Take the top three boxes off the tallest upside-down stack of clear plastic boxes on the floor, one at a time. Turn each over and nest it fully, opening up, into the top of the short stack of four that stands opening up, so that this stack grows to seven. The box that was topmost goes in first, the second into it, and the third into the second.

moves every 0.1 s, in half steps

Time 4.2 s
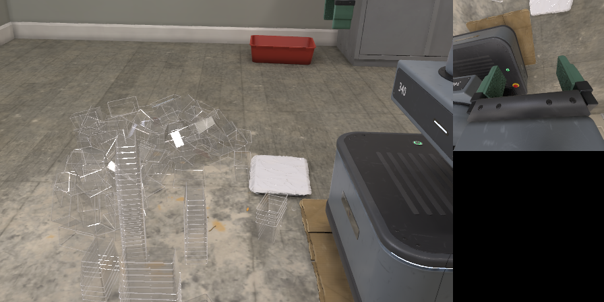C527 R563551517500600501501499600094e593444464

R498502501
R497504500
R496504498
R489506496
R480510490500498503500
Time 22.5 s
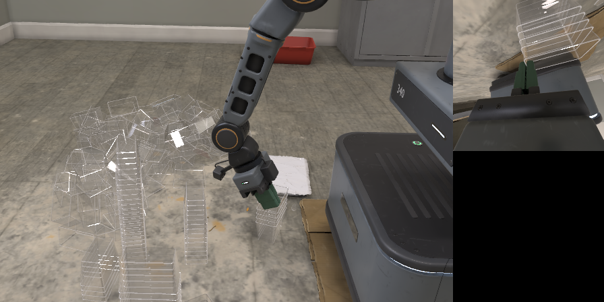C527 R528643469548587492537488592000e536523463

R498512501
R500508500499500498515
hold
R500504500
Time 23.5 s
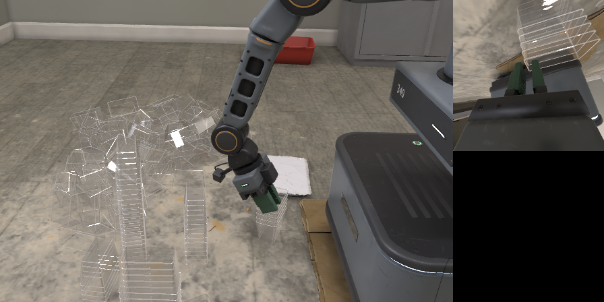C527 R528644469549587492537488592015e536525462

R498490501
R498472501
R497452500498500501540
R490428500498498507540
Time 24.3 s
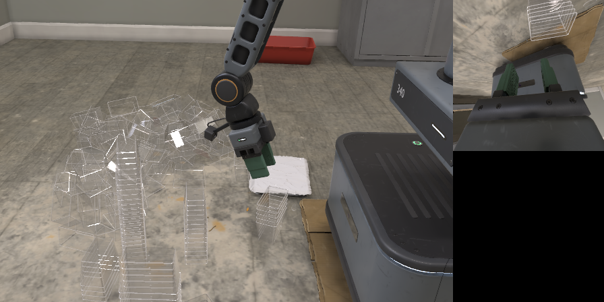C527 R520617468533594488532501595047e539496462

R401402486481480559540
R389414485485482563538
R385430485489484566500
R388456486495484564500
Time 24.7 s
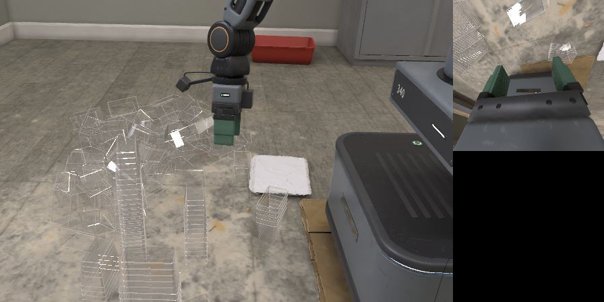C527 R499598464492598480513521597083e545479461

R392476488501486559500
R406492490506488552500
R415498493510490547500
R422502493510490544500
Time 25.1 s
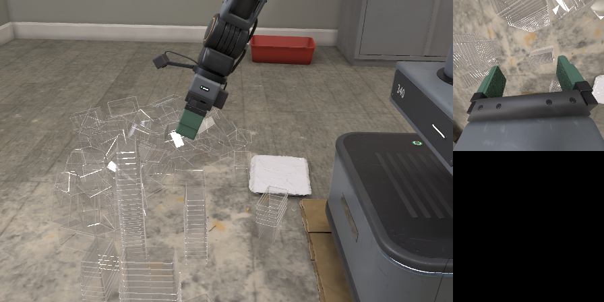C527 R479594462458589481496519598094e544480459

R424502491512488543500
R428500493515486541500
R440500497516488535500
R456500498513492528500
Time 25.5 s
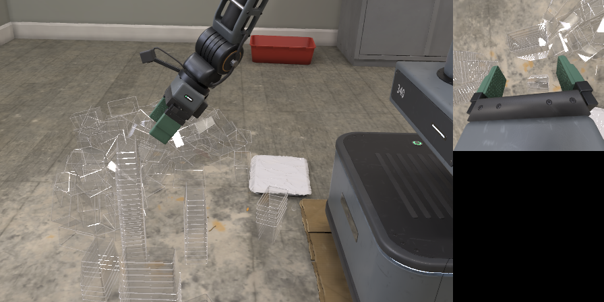C527 R466594461438577485485507599094e541486457

R473504497509496516500
R484502499504498509500
hold
hold
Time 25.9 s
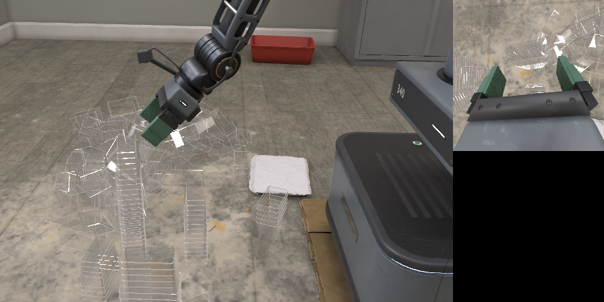C527 R462593460431571487482500598094e540487456

hold
hold
R497504502
hold
R498502504
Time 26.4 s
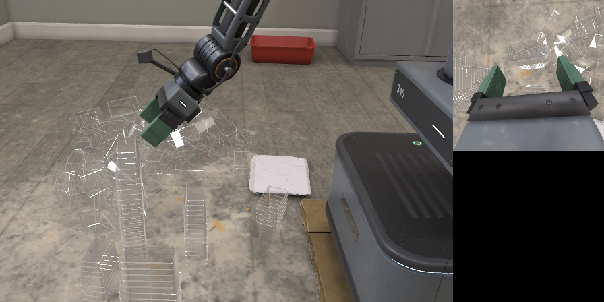C527 R461594460430571487482500598094e540488456

hold
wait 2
R496504501
R490508500
R483516497500500503500
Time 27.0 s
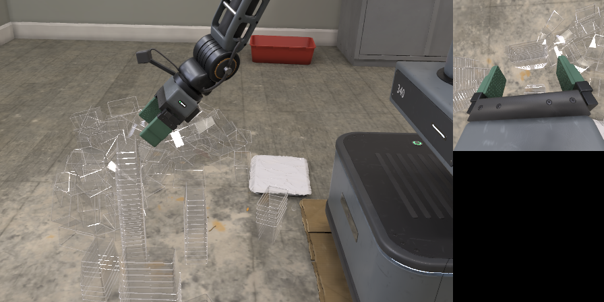C527 R461594460430571487482500598094e539488456

R475522496499500506500
R466526495499500508500
R464528495499500508500
R466528495499500508500
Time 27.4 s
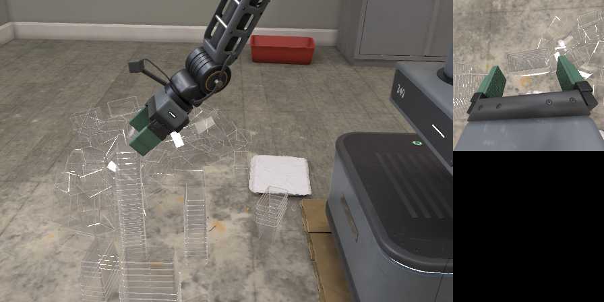C527 R455599459427567486482500598094e537496456

R470524497
R479518498498500504500
R487510499500500503485
hold
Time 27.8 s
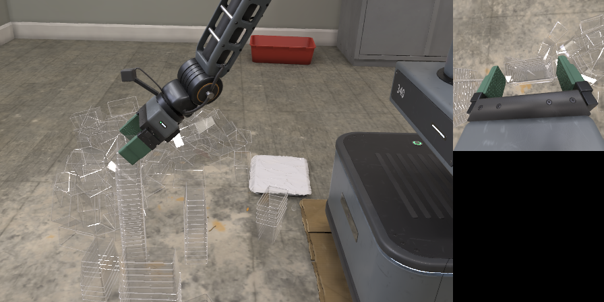C527 R450602458425565486482500598094e535502455

hold
hold
R498504501
hold
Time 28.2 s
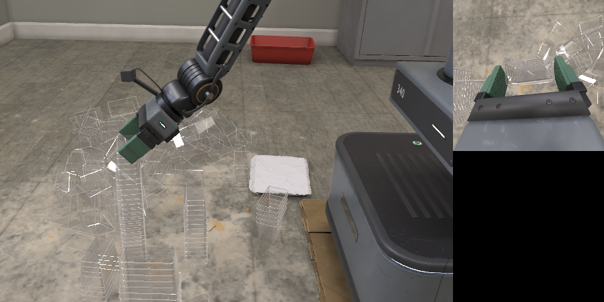C527 R450602458425564486482500598084e535502455

R498502501
R498496501500500500493
R498486501500500500504
R498468501
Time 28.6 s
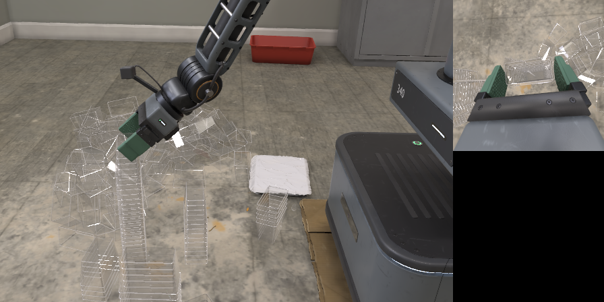C527 R450601458425564486482500598084e535500455

R498454501
R500446503
R500448503
R501460502500498500500
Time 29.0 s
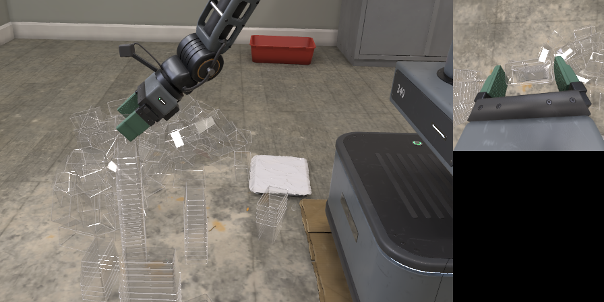C527 R451590458425564486482499598084e538491455

R504476499498496501500
R515492497498486501500
R527498493500474500500
R542502489500458500500
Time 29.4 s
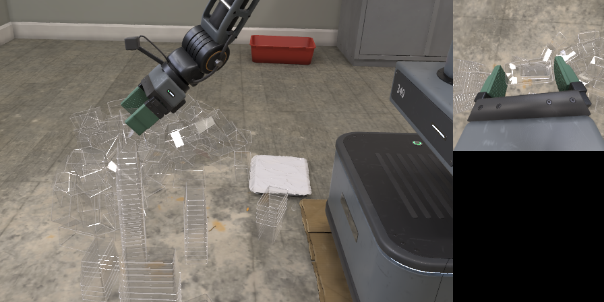C527 R454587457426564479472499596084e539488456

R551502485497444500500
R559504482497432500500
R563504481500424497500
R567504483505422494500
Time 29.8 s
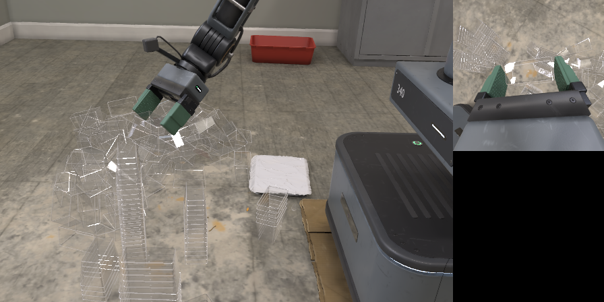C527 R468587453448565445428499569084e542488463

R568506485512422489500
R564510490528426484500
R558518494546432478500
R544532502566446479500
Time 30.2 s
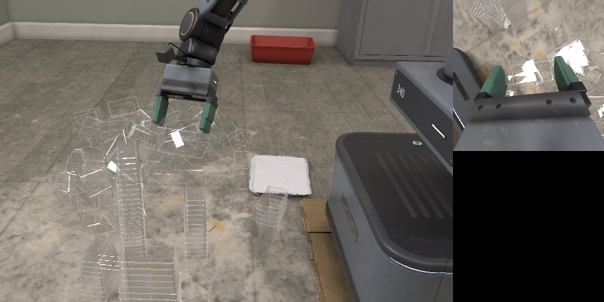C527 R481589451486583447403500526084e542487462

R530548510579462479500
R516558515583478484500
R506564515579488489500
R502566513576494491500
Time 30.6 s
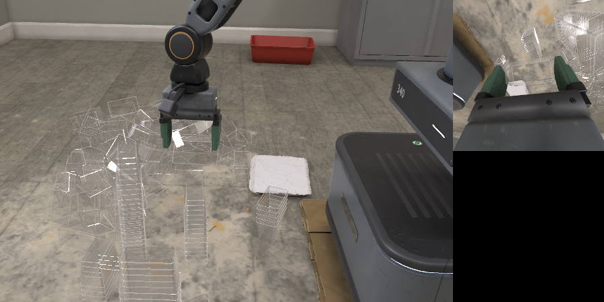C527 R484601454501600499401502511084e538486450

R499566513577498493500
R498566514577498493500
R498570514575498494500
R497570512574498495500
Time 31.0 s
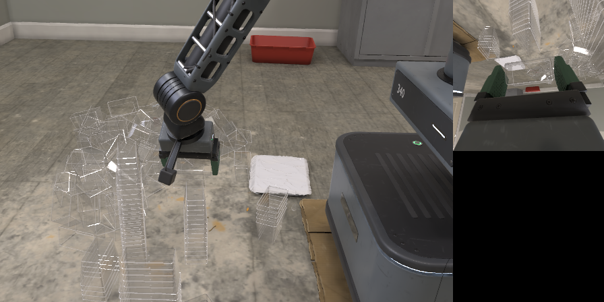C527 R484612457507590544401502512084e533501437

R496562508562498497500
R498548504548498497500
R500530503529500499500
R500518500513500501500
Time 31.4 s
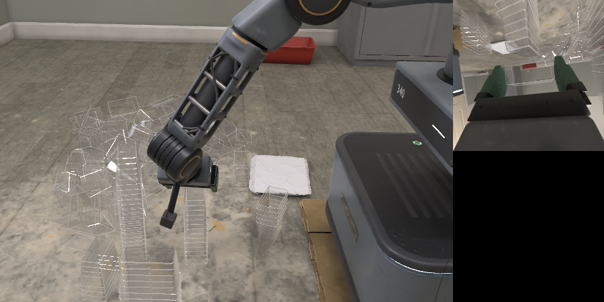C527 R484622458508568572401500512084e532521429

hold
hold
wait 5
R502502499
hold
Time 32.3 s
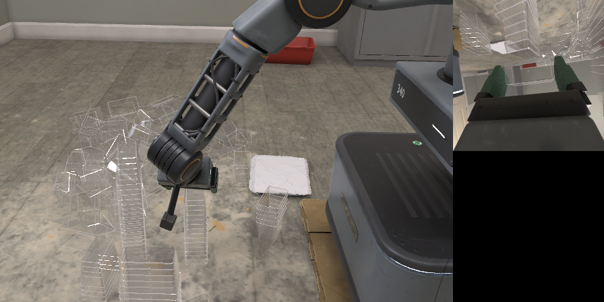C527 R484622458508568573401500511084e532522428

hold
hold
R501506502502500499500
R501510502
R500514500
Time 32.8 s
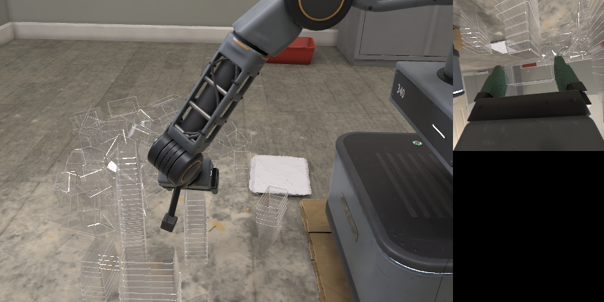C527 R484623458509568573401500512084e532523428

R498516501501500502500
R500516500
R500512500500500500510
hold
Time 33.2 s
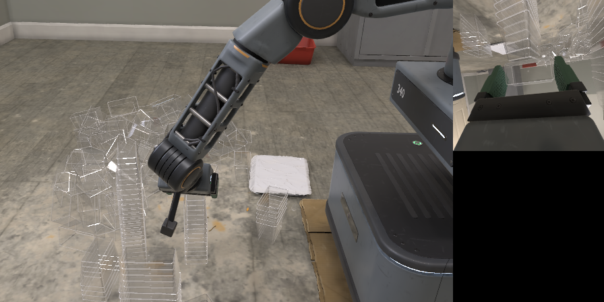C527 R484625458508567574401499512084e532526428

hold
hold
hold
R500498500
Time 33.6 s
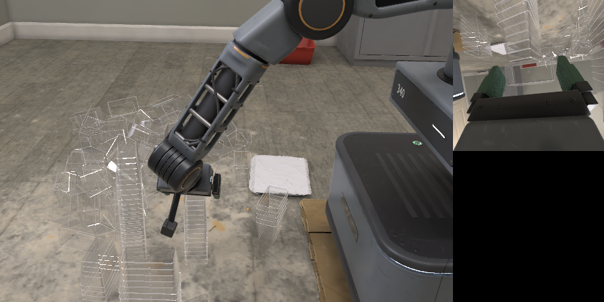C527 R484626458508567574401500512094e532526428

R500490500
R500476500
R498462501496500501500
R498456501488500501500
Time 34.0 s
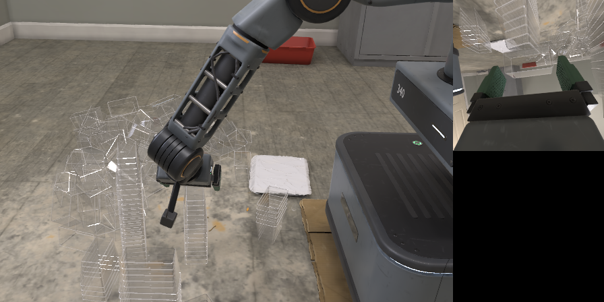C527 R484619458508569572401499511094e532520428

R501458502480502503460
R505470506464504505460
R508482514450504507460
R517496523438504506500
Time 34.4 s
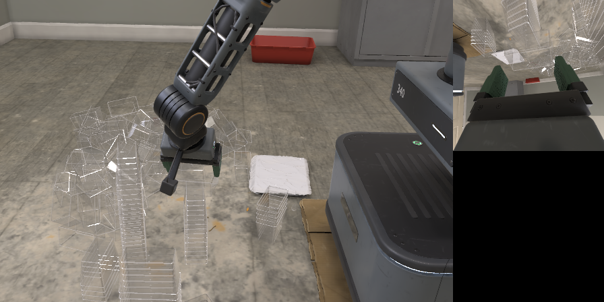C527 R485614460506586550401499513081e532505435

R523504528432504508460
R524506529433504510460
R523506528437506509460
R522504526440504510460
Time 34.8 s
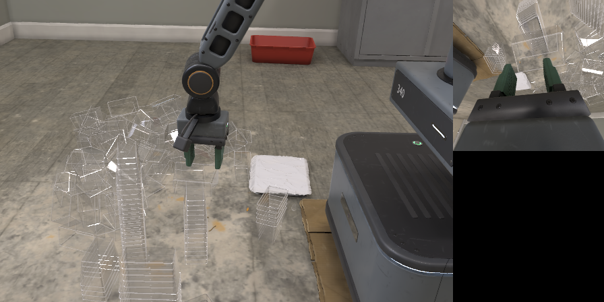C527 R490614465502599512401500516050e536495451

R522502526440504510468
R525502527438504511500
R526502528432504513500
R523502528426504515500
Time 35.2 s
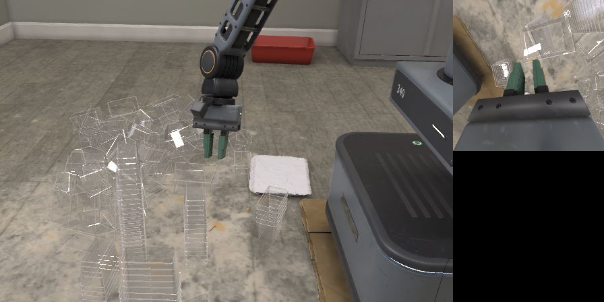C527 R496614472492592463402499520018e541497468

R518508521426504517500
R512518513430504517500
R506530505442504513500
R503538500457502509500
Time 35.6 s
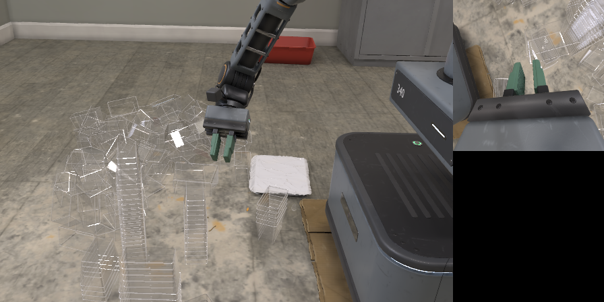C527 R498617474483566427403499522018e546515482

R500540497472502506500
R499536498484502505500
R499524498
R497514500
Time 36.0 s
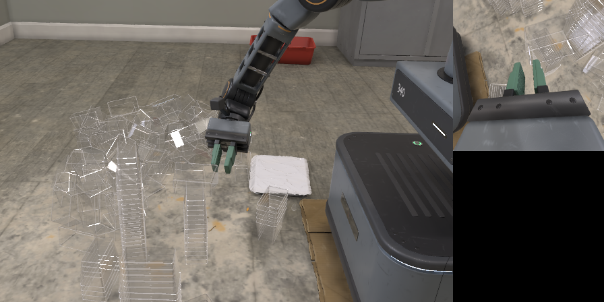C527 R499622474480558421403498523018e548527484

hold
hold
hold
hold
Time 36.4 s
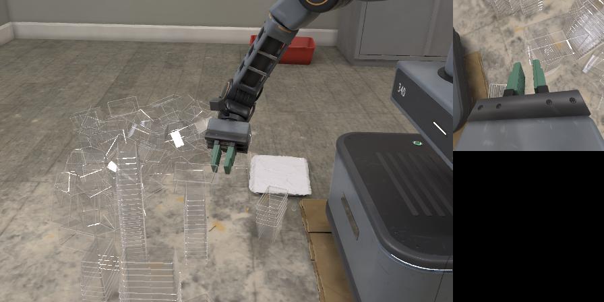C527 R499623474480558421403498523018e548528483

hold
R498506501
R497506502
hold
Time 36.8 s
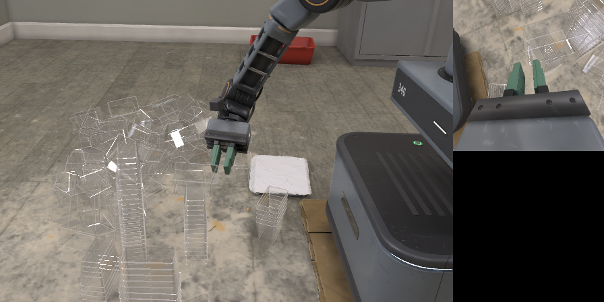C527 R498623474480558421403498523018e548528483

hold
R498510494
R497514490
R495518484502500499500
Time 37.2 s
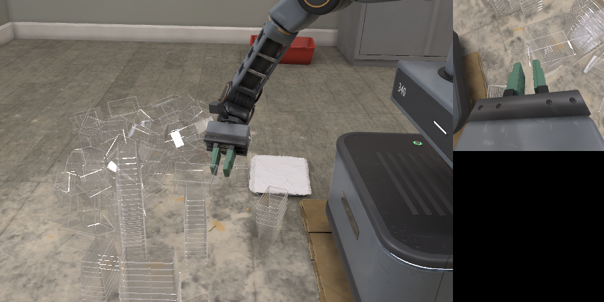C527 R498624472480558421403498523018e548529483

R494518482
R497516485
R498510494500500500482
hold
